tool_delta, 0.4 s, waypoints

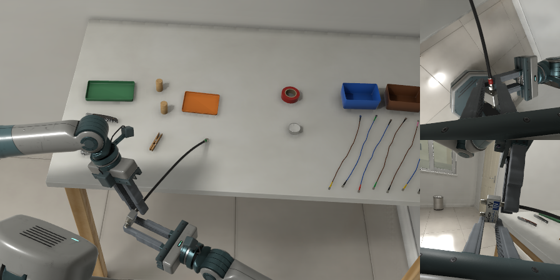R -158 1283 710, -87 8 49, 49 1 87, 24. L -140 1238 735, 38 90 -23, 79 -44 -43, 24. Camera 1383, 3 79 61, 100 -4 0

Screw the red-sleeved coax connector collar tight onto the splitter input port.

R500500499501499499476 L501499498597501499500
